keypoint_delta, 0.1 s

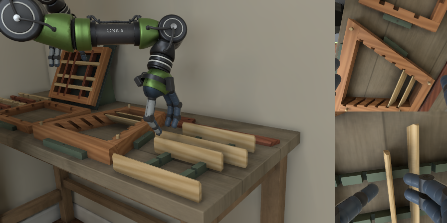R -21 260 807, 8 99 10, 63 -13 76, 32, tips 0 -25 145, 12 25 147, -12 24 147. L -339 109 1122, 0 100 0, 43 0 90, 126, tips 0 75 145, 12 -74 147, -12 -74 147. Base. Camera 356, -1 27 96, 100 5 0

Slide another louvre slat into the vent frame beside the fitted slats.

R532512484496498496488505485t500504500i500495500m500495500 B500500500
